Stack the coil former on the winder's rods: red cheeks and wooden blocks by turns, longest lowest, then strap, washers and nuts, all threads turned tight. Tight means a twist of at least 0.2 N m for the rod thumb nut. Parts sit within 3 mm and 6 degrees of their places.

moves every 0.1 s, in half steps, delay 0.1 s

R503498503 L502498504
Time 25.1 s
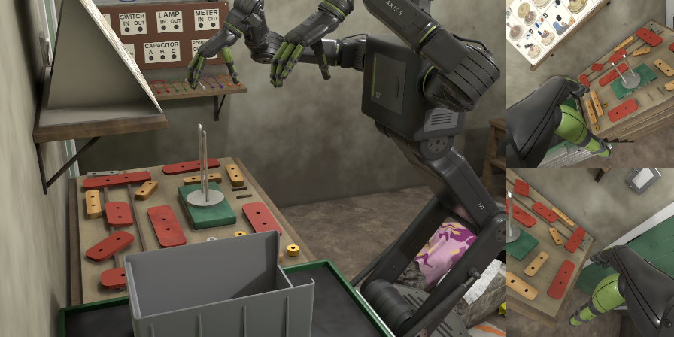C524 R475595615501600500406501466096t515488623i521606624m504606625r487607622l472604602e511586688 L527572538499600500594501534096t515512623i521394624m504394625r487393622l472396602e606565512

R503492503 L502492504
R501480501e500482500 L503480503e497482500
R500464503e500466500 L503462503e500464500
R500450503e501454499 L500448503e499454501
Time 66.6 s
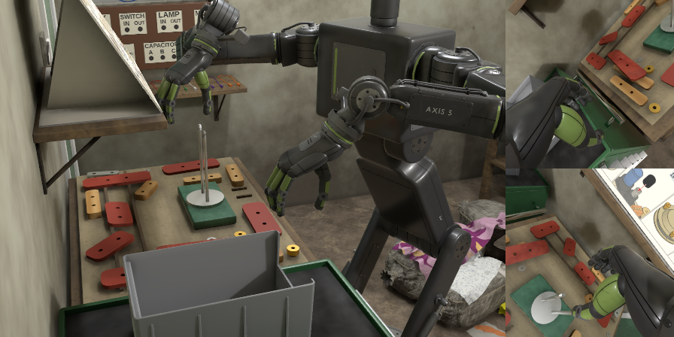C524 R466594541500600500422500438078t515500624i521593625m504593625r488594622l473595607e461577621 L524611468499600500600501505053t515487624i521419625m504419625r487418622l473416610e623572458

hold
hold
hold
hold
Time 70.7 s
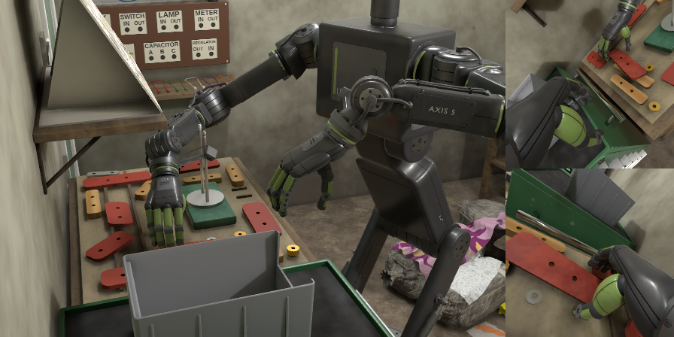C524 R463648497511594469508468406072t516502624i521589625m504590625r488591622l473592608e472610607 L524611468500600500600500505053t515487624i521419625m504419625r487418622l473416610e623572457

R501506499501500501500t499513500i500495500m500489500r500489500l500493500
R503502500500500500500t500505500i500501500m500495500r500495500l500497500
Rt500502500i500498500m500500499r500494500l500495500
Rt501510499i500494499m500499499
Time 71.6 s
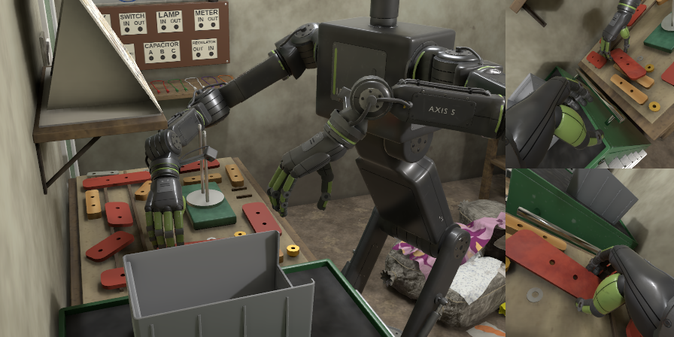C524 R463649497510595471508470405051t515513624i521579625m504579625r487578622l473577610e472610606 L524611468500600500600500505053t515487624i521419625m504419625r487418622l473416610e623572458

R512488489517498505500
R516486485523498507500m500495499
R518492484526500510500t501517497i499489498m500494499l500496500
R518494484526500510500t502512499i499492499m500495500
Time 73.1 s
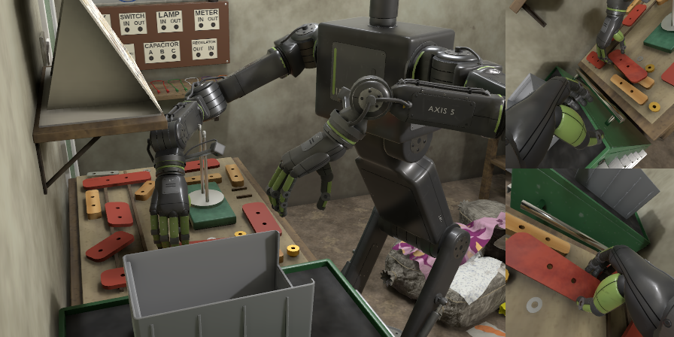C524 R465647494504599490510490401046t515515624i521576626m504577625r488576621l473572610e471603596 L523611468500600500600500505053t515487624i521419625m504419625r487418622l473416610e623572458

Rt500485500i500517500m500516500r500516500l500518499
Ri500516500m500515500r500515501l500518498
Rr500511500
Rr500505500
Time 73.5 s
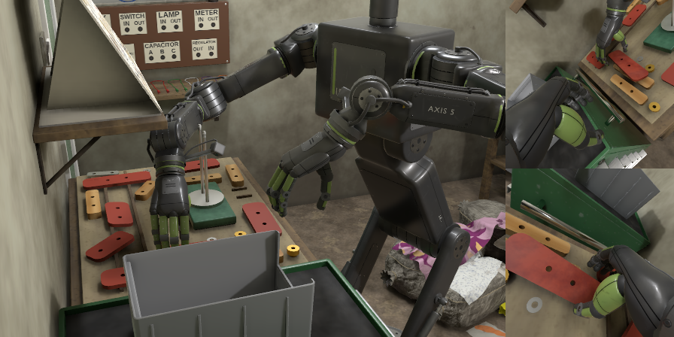C524 R465647494504599490510490401074t514502625i521592626m504592625r487591622l472590608e471603596 L523611468500600500600500505053t515487624i521419625m504419625r487418622l473416610e623572458

hold
Rr500501500
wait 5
R499486504497500500500
R495472506
R486458506494500500500
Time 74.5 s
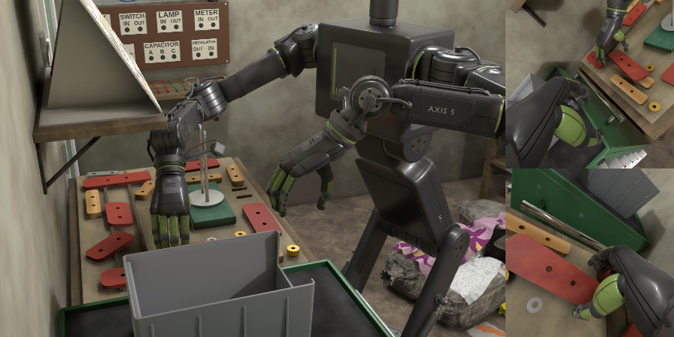C524 R465646494504599489510489401078t514500624i521594626m504593625r487594621l472593608e471602597 L524611468500600500600500505053t515487624i521419625m504419625r487418622l473416610e623572458

R481454507493500499500
R479460508
R485472511
R490482523500504500500
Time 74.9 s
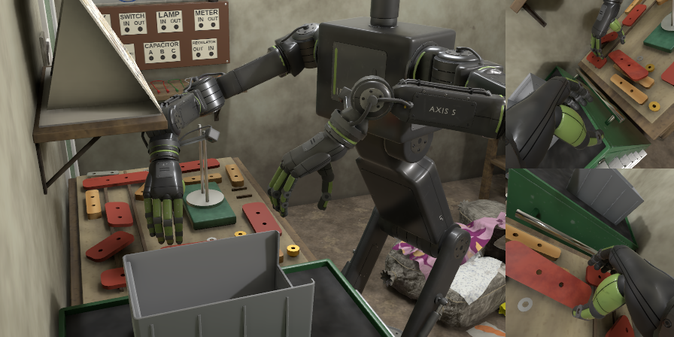C524 R462638494505599486510486402078t514500624i521594626m504593625r487594621l472593608e469599598 L524611468500600500600500505053t515487624i521419625m504419625r487418622l473416610e623572458

R494488540501508501500
R495488563504512501500
R493488580506514503500
R492486592507516501500
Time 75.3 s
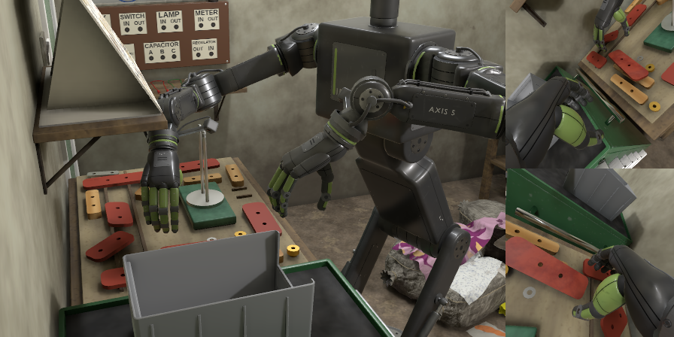C524 R460636502503599487505487401078t514500624i521594626m504593625r487594621l472593608e467599606 L524611468500600500600500505053t515487624i521419625m504419625r487418622l473416610e623572458

R492486598506518500500e489486587
R491486600506520500500e492478590
R490486601507520501500e499480588
R491484600507518501500
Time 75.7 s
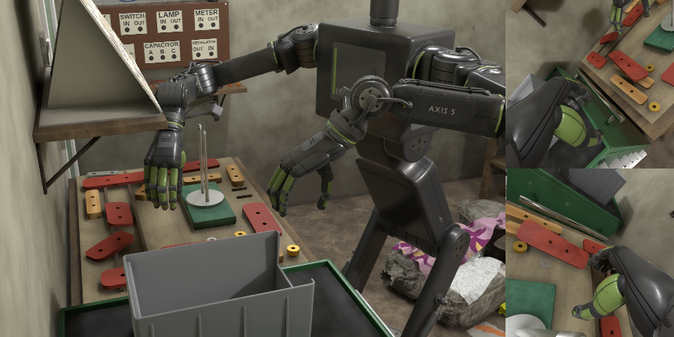C524 R458633523501600491492491401078t514500624i521594626m504593625r487594621l472593608e464596625 L524611468500600500600500505053t515487624i521419625m504419625r487418622l473416610e623572458

R491484600508518500500
R492486592507518498500
R492486584507516498500
R494490567507512498500
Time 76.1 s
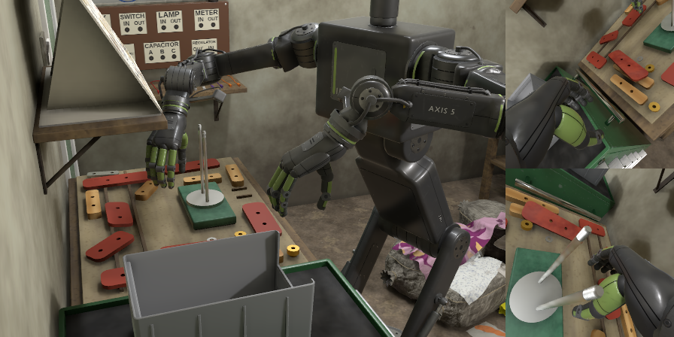C524 R456630546500600497476497403078t514500624i521594626m504593625r487594621l472593608e467590648 L524611468500600500600500505053t515487624i521419625m504419625r487418622l473416610e623572458

R497494548506508500500
R498496526
R500496508
hold
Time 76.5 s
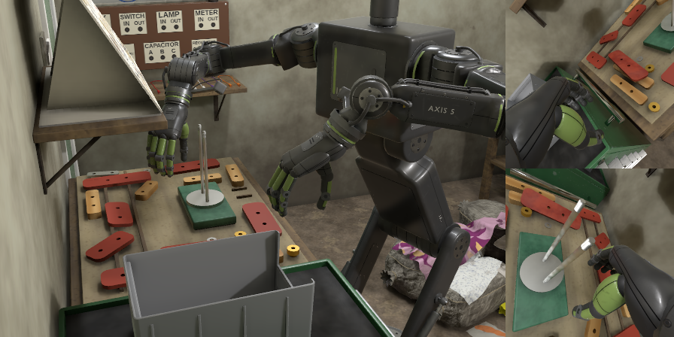C524 R455629555500600500471500404078t514500624i521594626m504593625r487594621l472593608e469589653 L523611468500600500600500505053t515487624i521419625m504419625r487418622l473416610e623572458

hold
hold
hold
R503498500
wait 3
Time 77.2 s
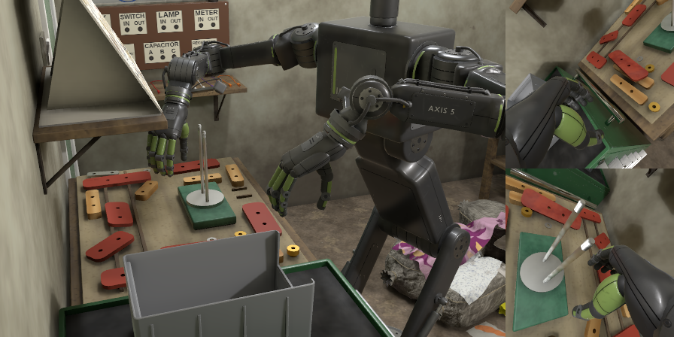C524 R455629554500600500472500404078t514500624i521594626m504593625r487594621l472593608e469589652 L523611468500600500600500505053t515487624i521419625m504419625r487418622l473416610e623572458

B500500496
B500500484
B501500466
B501500451
B501500440
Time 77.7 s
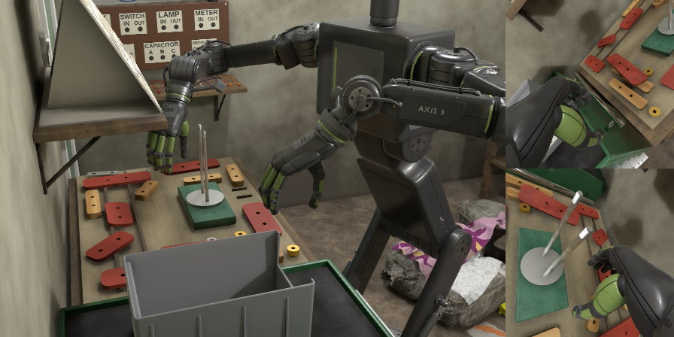C524 R453628563500600500465500406078t514500624i521594626m504593625r487594621l472593608e475589662 L516611472499600500600501499053t515487624i521419625m504419625r487418622l473416610e611572454

B501500434
B501501433
B500501439
B500500450
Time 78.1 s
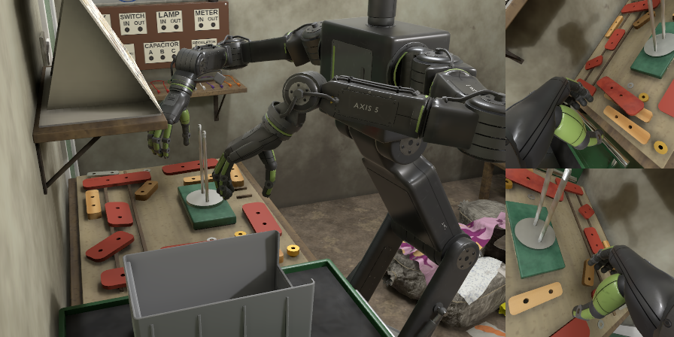C524 R451629585500600500450500414078t514500624i521594626m504593625r487594621l472593608e488589677 L497611485500600500598500481053t515487624i521419625m504419625r487418622l473416610e591572451

B501500464
B501500481
hold
hold
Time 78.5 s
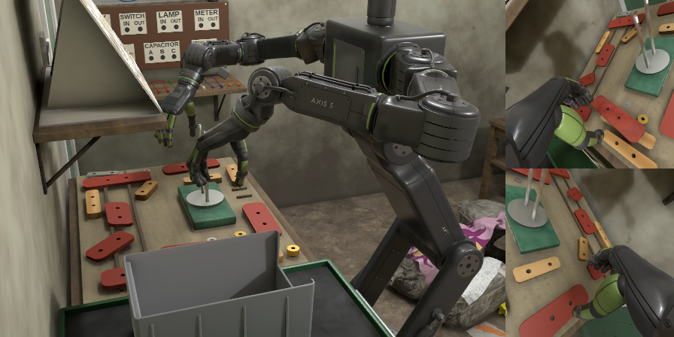C524 R452629600500600500440500420078t514500624i521594626m504593625r487594621l472593608e499589687 L486611495500600500596500470053t515487624i521419625m504419625r487418622l473416610e576572451

hold
hold
hold
hold
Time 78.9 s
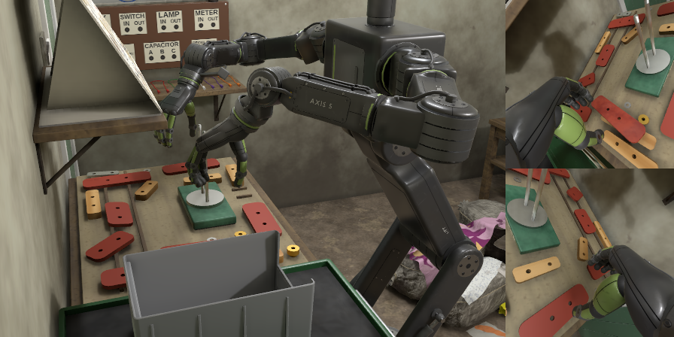C524 R452629599500600500440500420078t514500624i521594626m504593625r487594621l472593608e498589687 L486611495500600500596500470053t515487624i521419625m504419625r487418622l473416610e576572451

L500506503500508500500t500507500i500493500m500493500r500493500l500494499
L499516504499516499500t500513500i500488500m500488500r500488500l500491498
L497526506498524496500
L496534507498530496500
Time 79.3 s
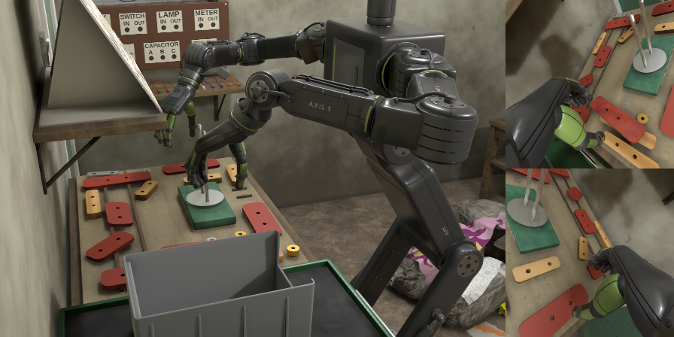C524 R452629599500600500440500420078t514500624i521594626m504593625r487594621l472593608e498589687 L486614495501600499593499463070t515496624i521410625m504410625r487410622l473409608e574573451

L495538509500534497500
L495540509499536499500l500499500
L495540509497538497500
L493540507497538497500l500498499
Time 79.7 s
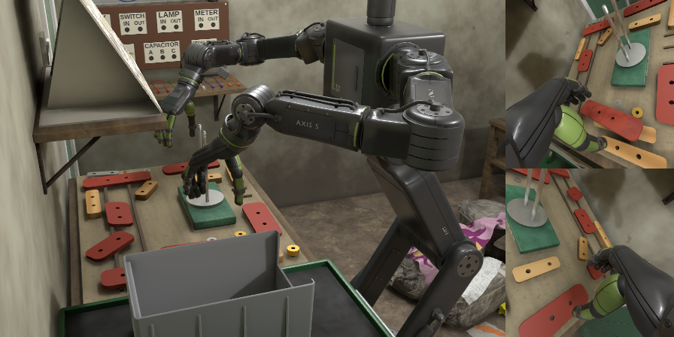C524 R452629599500600500440500420078t514500624i521594626m504593625r487594621l472593608e498589687 L484622497503600498580496441078t515500624i521407625m504407625r487406622l472406608e570576452

L493538507497538497500
L493536507497538497500
L490534508499540499500
L489532506499540499500l499497499
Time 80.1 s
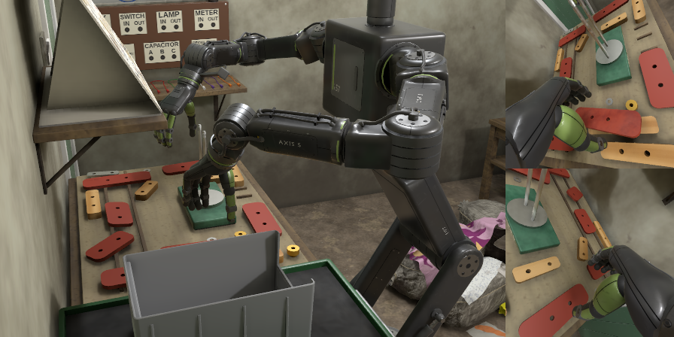C524 R452629599500600500440500420078t514500624i521594626m504593625r487594621l472593608e498589687 L482631498504600495560493420078t515500624i521407625m504407625r487406622l473408608e562581455

L486526504496538499500e453508519
L483520504496538499500
L479512502496538499500
L476506500497536500500
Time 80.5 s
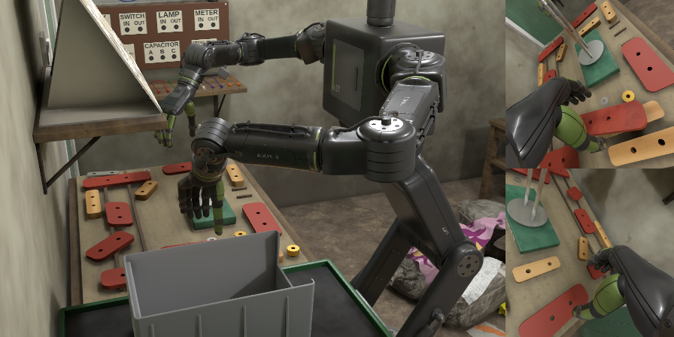C524 R452629599500600500440500420078t514500624i521594626m504593625r487594621l472593608e498589687 L479637499504600491534491407078t515500624i521407625m504407625r487406622l472405607e553583459

L477502498497530500500
L480504498497524500500
L486510498497518500500
L493514499497510500500
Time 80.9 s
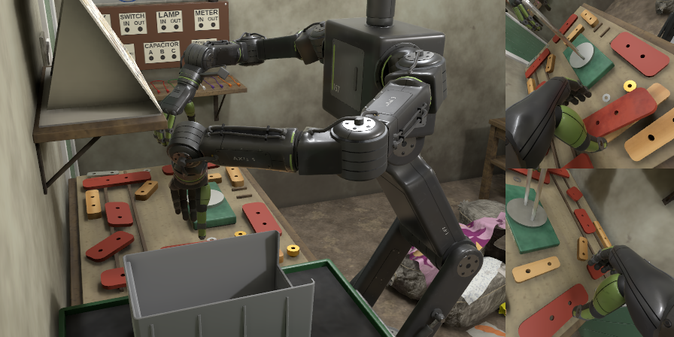C524 R452629599500600500440500420078t514500624i521594626m504593625r487594621l472593608e499589687 L474638499502599489515489402078t515500624i521407625m504407625r487406622l472405607e546584463

L499510499
hold
hold
hold
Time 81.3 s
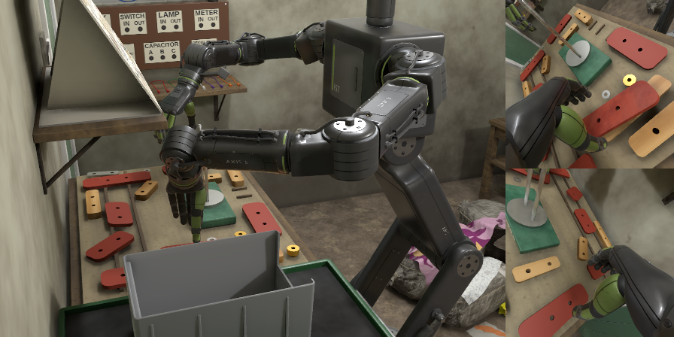C524 R452629599500600500440500420078t514500624i521594626m504593625r487594621l472593608e499589687 L473640498502599488511488401078t515500624i521407625m504407625r487406622l472405607e544585465

L500510503488500495500t500492501i500503500m500502500r500505500l500504502
L499522507475500489500t501476500i500512501m500506500
L499524504473498489500t501490500i500504500m500503500
L503524497477498490500t502476497i500514500m500508500r500501500
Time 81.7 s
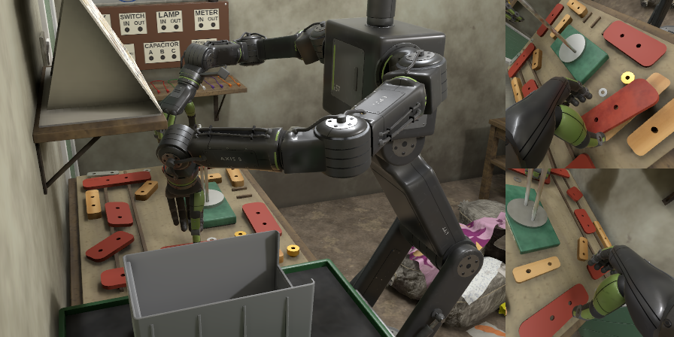C524 R452629599500600500440500420078t514500624i521594626m504593625r487594621l472593608e499589687 L472643499507597477510476403059t515486625i521414626m504410625r487411622l472409609e541584467

L505520494487498494500t500511500i500497499m500501500
L505516494i500496500e496498504
L505510494t499519501i500492500
Lt499508500
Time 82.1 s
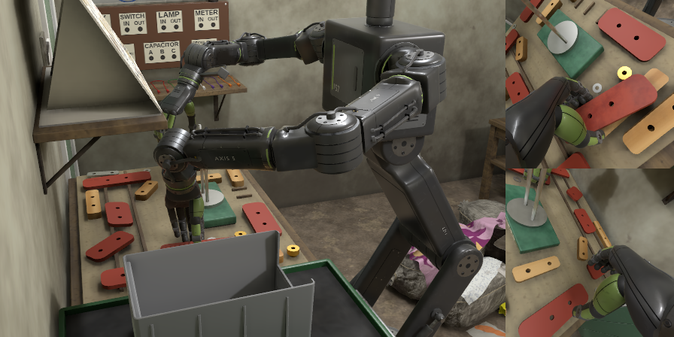C524 R452629600500600500440500420078t514500624i521594626m504593625r487594621l472593608e499589687 L473648497511594469510468406066t515493625i521412626m504413625r487411622l472409609e538583469

Lt500502500i500499500
Lt500499500m500499501
Lt500495500i500505500m500506501r500506500l500505501
L503502497t500489500i500511500m500511501r500511500l500511501
L503504497t500489500m500510500r500510500l500505500
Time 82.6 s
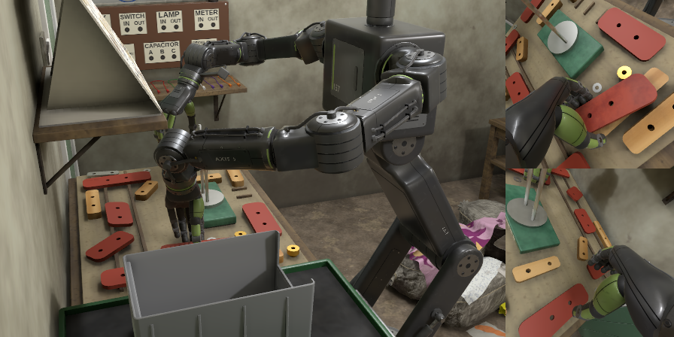C524 R452629600500600500440500420078t514500624i521594626m504593625r487594621l472593608e499589687 L473648497511595469510468406059t515491625i521417626m504417626r487417622l472415610e538584469

Lt500497500i500504500m500499500r500505500l500503499
Lt500494499i500504499m500503499r500502500l500505499
Lt502473495i500513498m500508498r500503499
Lt504456487i499523495m500513497r500506499
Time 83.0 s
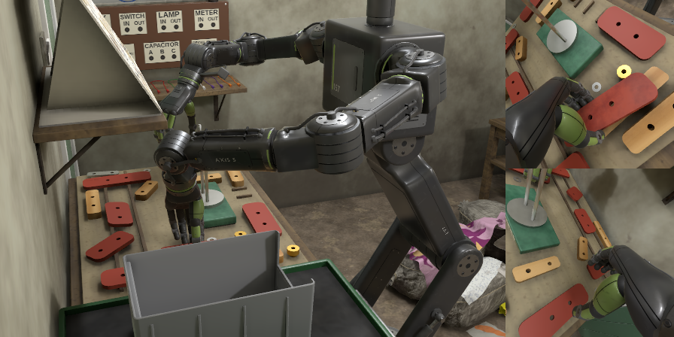C524 R452629599500600500440500420078t514500624i521594626m504593625r487594621l472593608e499589687 L473648497511595469510468406051t515487624i521421625m504420625r487421622l472422609e538584469

Lt504452483i499526494m500515496r501507499
Lt504452483i499528493m500517496l500503500
Lt503456485i500527494m500516496
L503498500t502463489i500522495m500514497r500505499
L504494498504500501500t501471493i500518497m501511498r500504500
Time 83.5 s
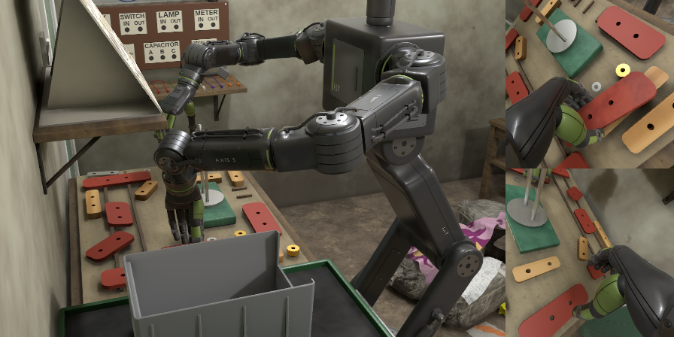C524 R452629599500600500440500420078t514500624i521594626m504593625r487594621l472593608e499589687 L473648497511595469510468406049t516485624i521421625m504421625r488421621l472425609e538584469

L504490496509498502500t500480496i500513498m501508499r500503500
L505486488516496506500t499487498i500509499m500506499r500502500
L508486483523496510500t498490499i500507499m500505499
L510492480529496513500t498492499i500506499r500501500
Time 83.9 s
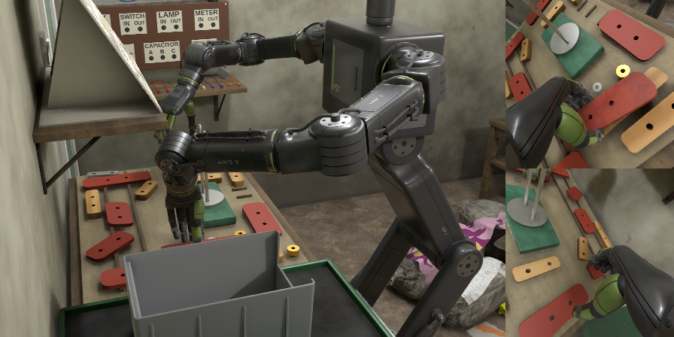C524 R452629599500600500440500420078t514500624i521594626m504593625r487594621l472593608e499589687 L473647496508597478513477404051t516487624i521421625m504421625r487421622l472426609e542585466

L510494480530496511500t499488499i500507499
L509500484526496510500t501480497i500510499m500507499r500502500
L507502490520498507500t502468494i499515498m500510498r501504499
L504504493510498504500t503463491i499519497m500511498
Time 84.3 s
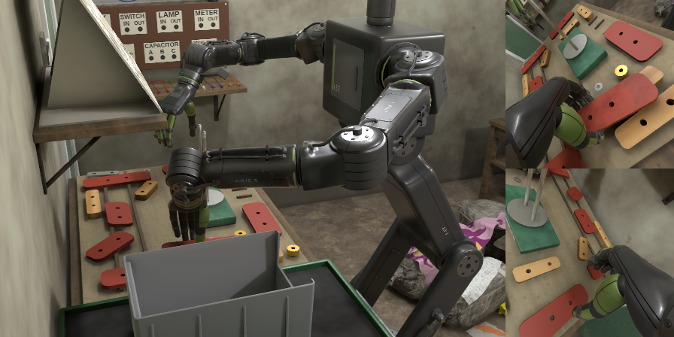C524 R452629599500600500440500420078t514500624i521594626m504593625r487594621l472593608e499589687 L474646493501600496516496401051t515488624i521422625m504422625r487421622l472426609e548588463

L503504497504500501500l500501500
Lt502467493i500518497
Lt501471494i500517497r500503500
Lt500475495i500514498m501509498
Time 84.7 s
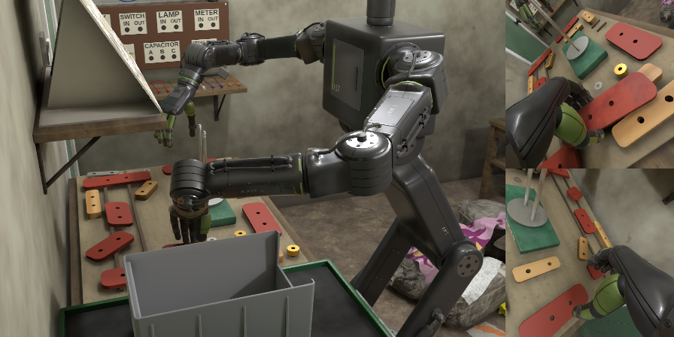C524 R452629599500600500440500420078t514500624i521594626m504593625r487594621l472593608e499589687 L475647492499600502516502401050t515487625i521422625m504422626r488422621l472427609e549590462

Lt500481497i500511499m500508499r500502500
Lt500487498i500507499m500505499r500501500
Lt500496500i500503500m500502500
Lt500501500i500499500m500499500r500499500l500499500
Lt500502500i500497500m500497500r500497500l500496500
Lt500504500i500495500m500495500r500494500l500494500
Lt500510500i500488500m500489500r500489500l501485500
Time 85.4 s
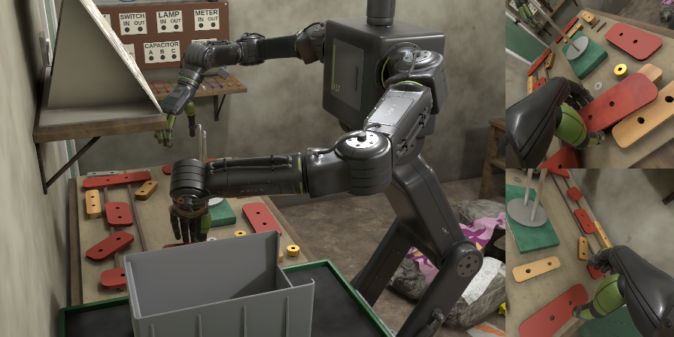C524 R452629599500600500440500420078t514500624i521594626m504593625r487594621l472593608e499589687 L475647492500600501516501401055t515490624i521419626m504419626r487420622l472424609e549590462

Lt500508500i500492500m500492500r500492500
Lt500503500l501493500
hold
Ll500499500
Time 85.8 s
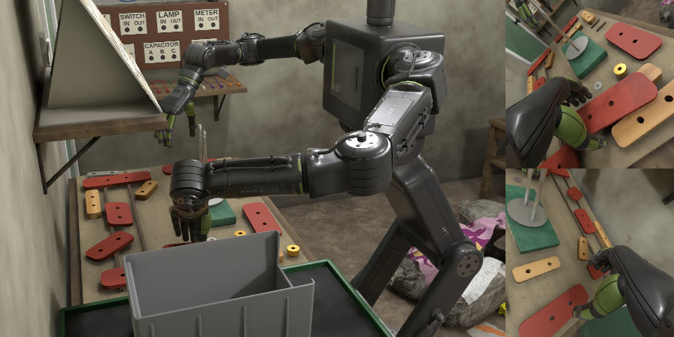C524 R452629599500600500440500420078t514500624i521594626m504593625r487594621l472593608e499589687 L475647492500600501516501401071t515497625i521410626m504411626r487411622l473411609e549590462

Ll500498500
Ll500498499
L501498501
L494500500500498500500
L486500498
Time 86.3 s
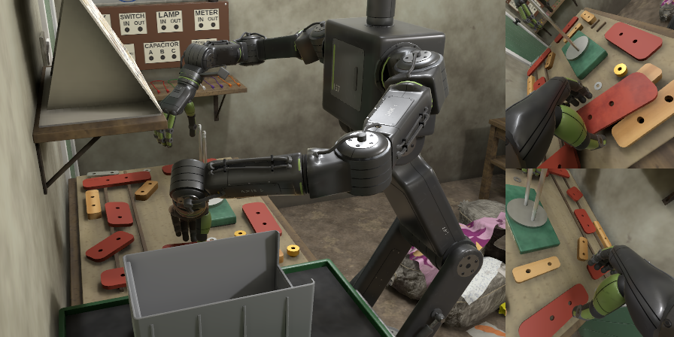C524 R452629599500600500440500420078t514500624i521594626m504593625r487594621l472593608e499589687 L474648492500600501516501401071t515496625i521410626m504411626r487411622l473412609e549590463

L477500496497498500500
L473500494497498500500
L477502496
L487500496500498500500
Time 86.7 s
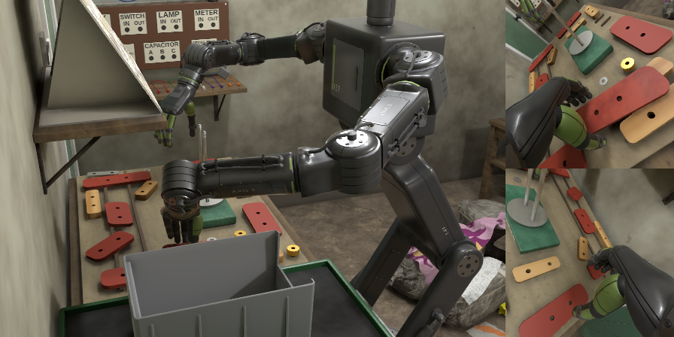C524 R452629599500600500440500420078t514500624i521594626m504593625r487594621l472593608e499589687 L470648491500600500518500402071t515496625i521410626m504411626r487411622l473412610e545590465

L496498499
hold
hold
hold
Lt500489500i500511500m500512500r500512500l499509500
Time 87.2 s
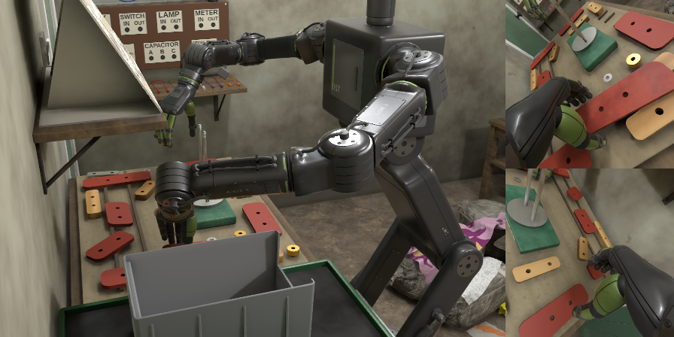C524 R452629599500600500440500420078t514500624i521594626m504593625r487594621l472593608e499589687 L468648491500600500519500402071t515496625i521410626m504411626r487411622l473412610e543591467

L501496499500502500500
Lt500489500i500511500m500512500r500512500
Lt500502500m500503500r500505500l500500499
Lt500492499i499504499m500503498r500501500l500503499
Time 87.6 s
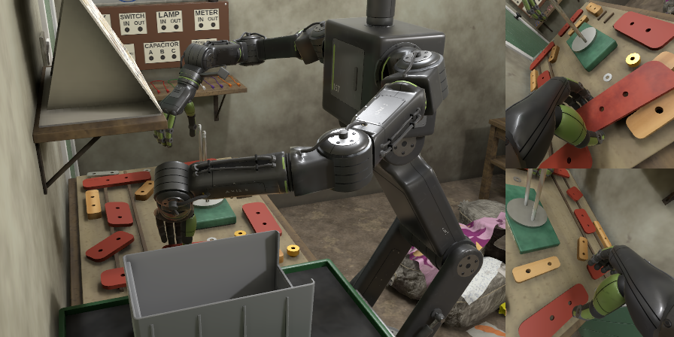C524 R452629599500600500440500420078t514500624i521594626m504593625r487594621l472593608e499589687 L467648491500600500518500402053t515489625i521421626m504421626r487422622l473421610e542590467

Lt501471495i499513498m500507498r500503499
Lt502461490i499516496m500509497r500504499l501495500
Lt502463491i500517497r501506499l501495501
Lt502465491m501510497l501495500
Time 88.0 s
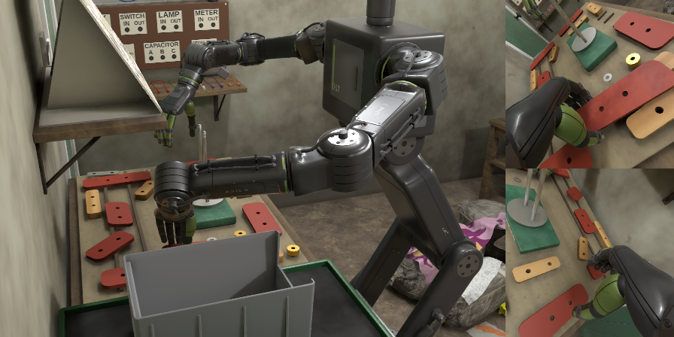C524 R452629599500600500440500420078t514500624i521594626m504593625r487594621l472593608e499589687 L467648491500600500518500402050t516487624i521421625m504422625r487422622l473420609e542590467

Li500519497l499495500
Lt501466491r500506499
Lt500466491
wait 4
L504482504
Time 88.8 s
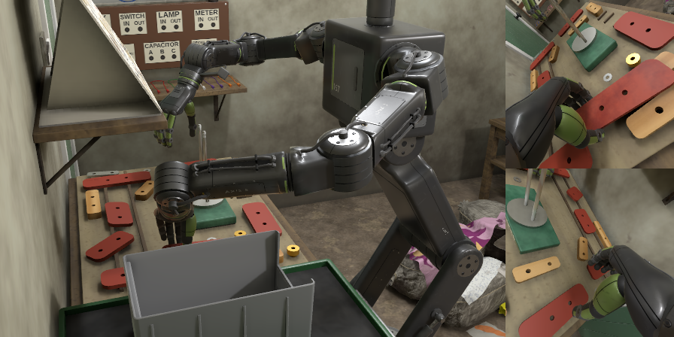C524 R452629599500600500440500420078t514500624i521594626m504593625r487594621l472593608e499589687 L467648491500600500518500402050t517486624i521421625m504421625r487422622l472413609e542590467

L506464505500496500500
L513450512500488500500e522474479
L522446520500478500500
L530446527500470500500
